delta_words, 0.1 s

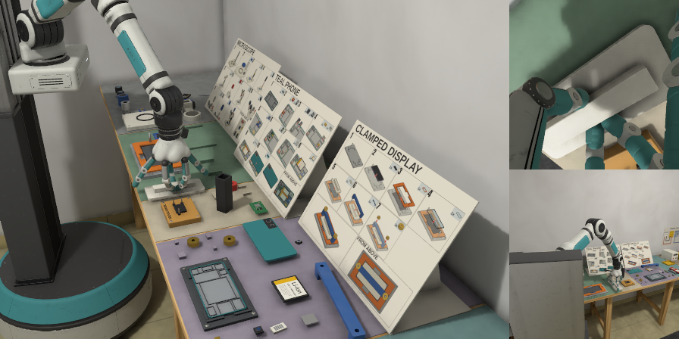R -234 721 1313, 0 100 0, 35 0 -94, 19, tips 0 -22 145, 101 -33 139, 8 13 145, -8 13 145, -103 -33 137. Base. Camera 747, 0 46 89, 100 1 0

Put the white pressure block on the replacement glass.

R up 12 close 15t500519489i500500500m491486490r508486490l506502504 B500500500
